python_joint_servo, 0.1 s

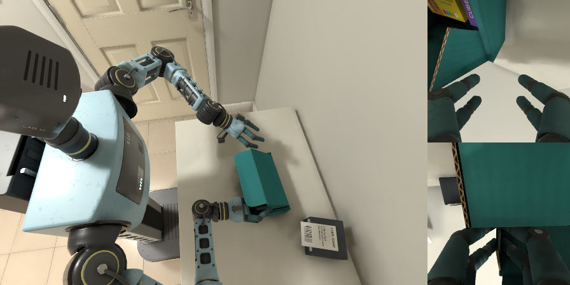R joints 51 39 -106 116 -42 -91 23, 482 -119 911, 99 -5 -10, 6 100 6, 0, tips 18 -6 130, 19 6 130, -19 7 131, -19 -5 131. L joints 37 61 -64 130 12 -52 2, 504 144 938, 78 -27 -57, 1 91 -42, 53, tips 18 35 131, 19 -34 131, -19 -35 131, -19 36 131. Torso joints 715. Base. Camera 324 -246 1659, 2 48 -88, 99 -13 -6
right.servo_j([0.885, 0.684, -1.858, 2.020, -0.736, -1.588, 0.404])
right.gripper.move(0.000)
right.move_thumb(0.018, -0.006, 0.130)
right.move_index(0.019, 0.006, 0.130)
right.move_middle(-0.019, 0.007, 0.131)
right.move_ring(-0.019, -0.005, 0.131)
left.servo_j([0.650, 1.069, -1.119, 2.264, 0.203, -0.913, 0.035])
left.gripper.move(0.053)
left.move_thumb(0.018, 0.035, 0.131)
left.move_index(0.019, -0.034, 0.131)
left.move_middle(-0.019, -0.035, 0.131)
left.move_ring(-0.019, 0.036, 0.131)
torso.move(0.715)
base.move(0.000, 0.000, 0.000)

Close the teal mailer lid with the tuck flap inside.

right.servo_j([0.884, 0.681, -1.857, 2.017, -0.734, -1.590, 0.403])
right.gripper.move(0.001)
right.move_thumb(0.019, 0.015, 0.118)
right.move_index(0.020, -0.024, 0.108)
right.move_middle(-0.018, -0.022, 0.112)
right.move_ring(-0.018, 0.030, 0.104)
left.servo_j([0.907, 1.020, -1.142, 1.958, 1.209, -0.739, -0.551])
left.gripper.move(0.054)
left.move_thumb(0.018, 0.036, 0.131)
left.move_index(0.019, -0.035, 0.131)
left.move_ring(-0.019, 0.035, 0.131)
